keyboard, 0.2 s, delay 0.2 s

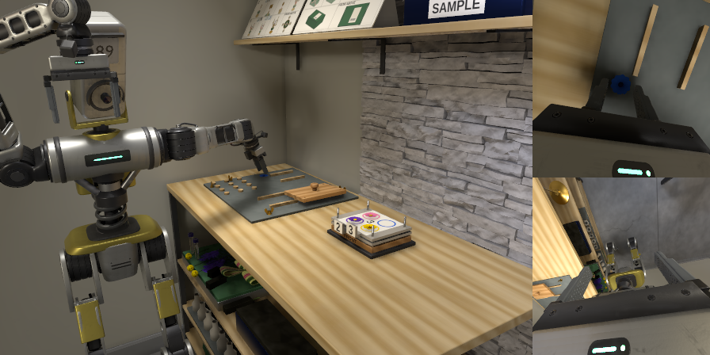R -386 120 897, 0 100 0, -89 0 -46, 110. L -38 527 1844, 31 93 18, 50 0 -86, 45. Base. Camera 571, -1 29 96, 100 4 0

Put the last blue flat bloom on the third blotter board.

L> d4 f12 w2
